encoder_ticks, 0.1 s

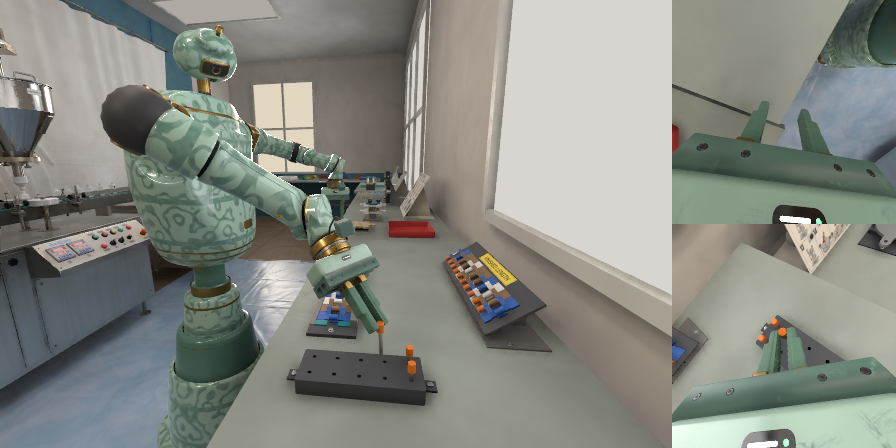R joints 92 60 -122 95 50 -67 -50, 551 -466 111, 56 -43 -71, -67 -74 -7, 11. L joints 67 71 -80 117 104 -97 -2, 377 339 119, -1 0 -100, -98 -21 0, 42. Torso joints 405. Base. Camera 555 -914 365, -14 97 -21, 99 14 -2
3100,2726,664,3132,2614,1281,1483,11,2816,2853,1134,3384,3236,947,2031,42,405,0,0,2048

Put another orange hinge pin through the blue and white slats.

3079,2762,715,3241,2614,1211,1717,0,2816,2852,1134,3383,3237,947,2031,42,405,0,0,2048
